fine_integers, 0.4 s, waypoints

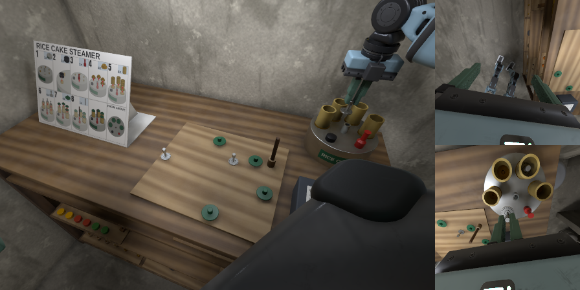R 355 -644 213, 0 0 -100, -77 -64 0, 11. L 376 163 291, 0 0 -100, 28 -96 0, 110. Base. Head -36 45. Camera 170 -48 536, 57 -42 -71, -59 -81 0
35519,-64396,21327,28437,-13302,-11,1059,37607,16312,29086,31087,4406,-44,11000,0,0,0,-6295,7864

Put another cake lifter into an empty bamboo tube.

30417,-71114,20625,28370,-13423,13,776,37603,16256,29066,31093,4406,-41,11000,22,16,-2,-6166,7830
